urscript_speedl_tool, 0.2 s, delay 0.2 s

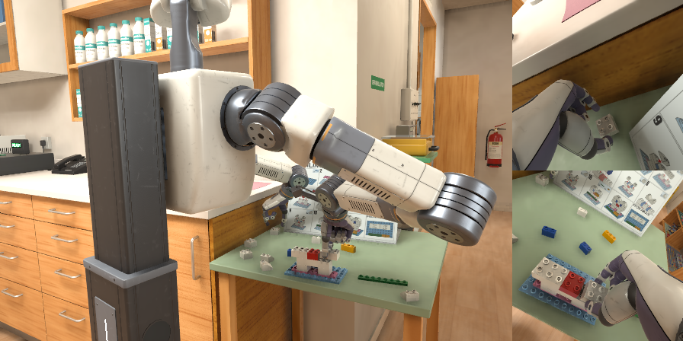R 189 369 1009, -16 98 8, 46 0 89, 14, tips 15 26 124, 16 66 125, 7 45 63, -10 43 56, -22 42 51. L 62 403 1425, 5 99 16, 95 0 -31, 29, tips 15 -17 124, 15 -77 125, 6 -43 74, -10 -40 66, -22 -39 60. Base. Camera 447, 0 14 99, 100 3 0

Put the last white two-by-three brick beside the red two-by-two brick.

speedl(in_tool([0.019, 0.005, 0.012, -0.02, -0.08, 0.06]), a=5) # right
rq_move(255) # right
set_thumb([0.000, 0.000, 0.000]) # right
set_index([0.000, 0.000, 0.000]) # right
set_middle([0.000, 0.000, 0.000]) # right
set_ring([0.000, 0.000, 0.000]) # right
set_little([0.000, 0.000, 0.000]) # right
speedl(in_tool([-0.005, 0.000, 0.030, 0.00, 0.00, 0.00]), a=5) # left
rq_move(179) # left
set_thumb([0.000, 0.000, 0.000]) # left
set_index([0.000, 0.000, 0.000]) # left
set_middle([0.000, 0.000, 0.000]) # left
set_ring([0.000, 0.000, 0.000]) # left
set_little([0.000, 0.000, 0.000]) # left
set_base([0.000, 0.000, 0.00])
